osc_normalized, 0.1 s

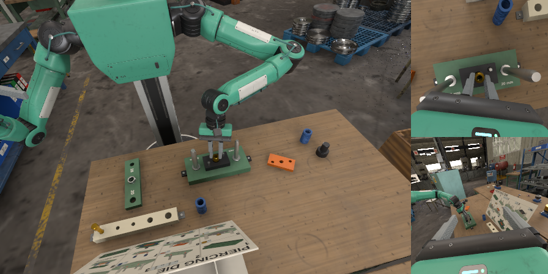R 500 -273 418, 37 91 -16, 93 -38 2, 110. L 503 222 76, 29 -11 -95, -35 -94 0, 23. Base. Camera 963 132 697, -67 9 -74, 21 97 -8

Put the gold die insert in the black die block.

[0.000, 0.000, 0.000, 0.000, 0.000, 0.000, -1.00, 0.000, -0.001, -0.022, 0.000, 0.000, 0.000, 1.00, 0.000, 0.000, 0.000]
